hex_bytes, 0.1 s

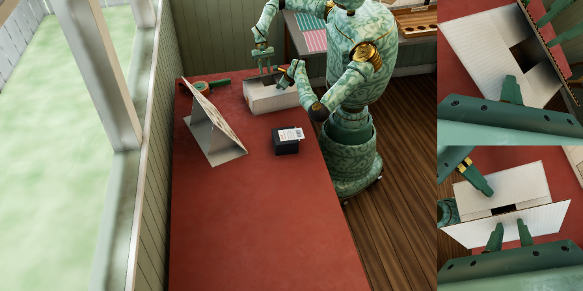R 123 1190 1767, 7 91 -41, -98 -1 -20, 30. L 185 1233 1678, -38 80 46, 54 -21 82, 0. Base. Camera 1353, -8 70 71, 99 11 0

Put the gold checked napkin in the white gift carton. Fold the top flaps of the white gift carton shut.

80B80081F800800800BA2800800800800800800FF3800800800
